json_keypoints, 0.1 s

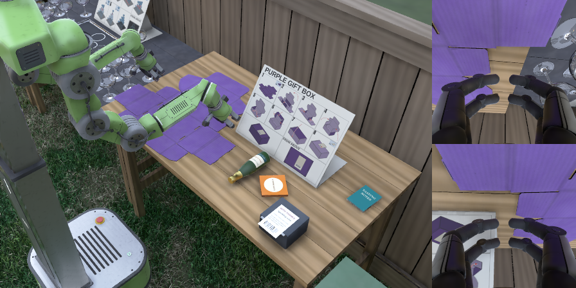R 639 -245 843, 51 4 -86, -8 100 0, 14, tips 18 -15 130, 18 15 131, -18 15 130, -18 -15 130. L 608 210 841, 42 3 -91, -9 100 0, 14, tips 18 15 130, 18 -15 131, -18 -15 131, -18 15 131. Base. Camera -324 -1244 2033, 48 54 -69, 74 -67 0
{"right": {"points": [577.1, -250.0, 946.0, 640.1, -261.6, 843.2, 637.4, -228.0, 843.2], "thumb": [18.4, -14.8, 130.1], "index": [18.4, 14.9, 130.5], "middle": [-18.4, 14.9, 130.5], "ring": [-18.4, -14.9, 130.5]}, "left": {"points": [558.2, 206.3, 949.6, 606.9, 227.1, 840.5, 609.8, 193.2, 840.7], "thumb": [18.4, 15.0, 130.2], "index": [18.4, -15.0, 130.6], "middle": [-18.4, -15.0, 130.6], "ring": [-18.4, 15.0, 130.6]}, "base": [0.0, 0.0, 0.000]}

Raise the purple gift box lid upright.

{"right": {"points": [577.9, -250.5, 935.2, 640.8, -262.1, 832.3, 638.1, -228.4, 832.4], "thumb": [18.4, -14.8, 130.2], "index": [18.4, 15.1, 130.6], "middle": [-18.4, 15.1, 130.6], "ring": [-18.4, -15.1, 130.6]}, "left": {"points": [558.1, 205.6, 938.3, 606.9, 226.8, 829.4, 609.9, 192.7, 829.4], "thumb": [18.4, 14.8, 129.7], "index": [18.4, -15.2, 130.7], "middle": [-18.4, -15.2, 130.7], "ring": [-18.4, 15.1, 130.7]}, "base": [0.1, 0.1, 0.000]}
